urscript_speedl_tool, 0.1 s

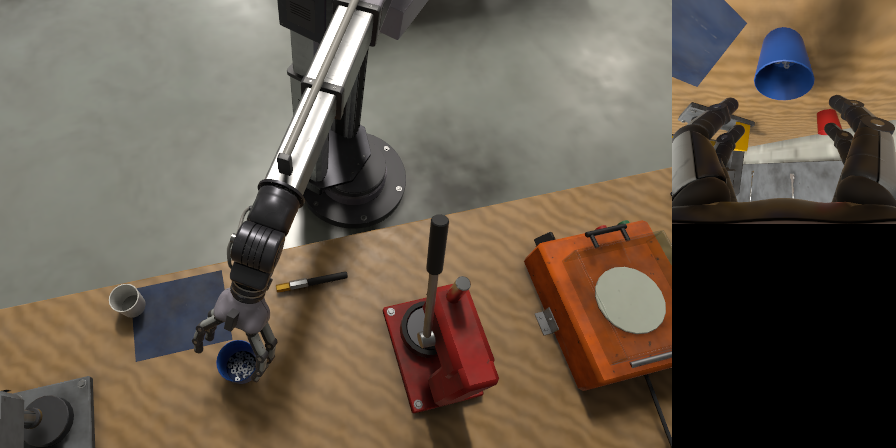R -167 947 182, -25 80 -54, 91 0 -42, 101, tips 18 -59 146, 18 59 147, -18 59 147, -18 -59 147. Camera 1069, 2 90 43, 100 -3 0

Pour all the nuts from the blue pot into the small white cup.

speedl(in_tool([0.012, -0.003, 0.020, 0.00, 0.00, 0.00]), a=5)
rq_move(49)
set_thumb([0.000, 0.000, 0.000])
set_index([0.000, 0.000, 0.000])
set_middle([0.000, 0.000, 0.000])
set_ring([0.000, 0.000, 0.000])
